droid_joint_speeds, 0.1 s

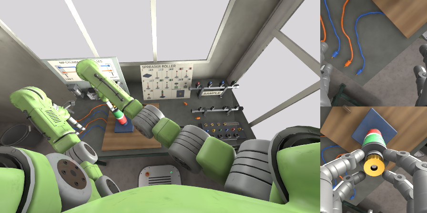R joints -48 52 13 47 59 -147 -113, 480 248 296, 0 0 -100, -76 -65 0, 26, tips 19 -21 147, 18 21 146, -18 21 146, -18 -21 146. L joints 42 -14 79 48 123 149 120, 407 472 242, 4 -5 -100, -75 -66 0, 126, tips 18 74 147, 18 -74 147, -18 -74 147, -18 74 147. Torso joints 822. Base. Camera 103 -1 854, 53 -4 -85, -7 -100 0

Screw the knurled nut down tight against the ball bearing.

[-0.02, 0.06, -0.19, 0.15, 0.03, -0.07, -1.55, 0.79, 0.000, 0.000, 0.000, 0.000, 0.000, 0.000, 0.000, 0.000, 0.000, 0.000, 0.000, 0.000, 0.00, 0.00, 0.00, 0.00, 0.00, 0.00, 0.00, 0.00, 0.000, 0.000, 0.000, 0.000, 0.000, 0.000, 0.000, 0.000, 0.000, 0.000, 0.000, 0.000, 0.000, 0.000, 0.000, 0.00]
